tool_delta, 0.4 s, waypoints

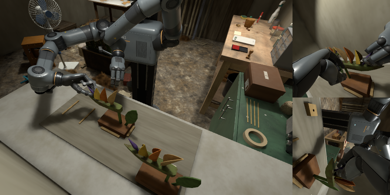R -244 492 513, 78 50 -39, 46 -3 89, 5, tips 16 35 124, 24 55 125, 6 57 124, -14 43 56. L -145 474 564, -12 87 -47, -31 42 86, 15, tips 17 -31 123, 25 -62 125, 6 -62 124, -13 -40 67. Base. Camera 691, 3 71 70, 100 -4 0

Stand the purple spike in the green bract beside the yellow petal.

R502500505500500500495t504511497i499491497m500497499r500500500 L500500500500500500501t500500500i500500500m500500500r500500500 B500500500
